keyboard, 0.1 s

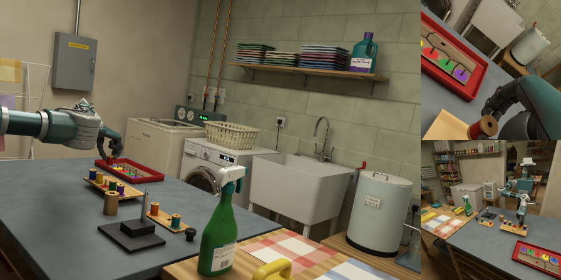R -349 325 1365, 13 98 12, 68 -18 71, 22, tips 15 27 124, 24 64 125, 6 65 126, -10 43 56, -22 42 50. Base. Camera 454, 2 15 99, 99 -15 0

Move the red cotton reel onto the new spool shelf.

> d3 f4 s20 x15
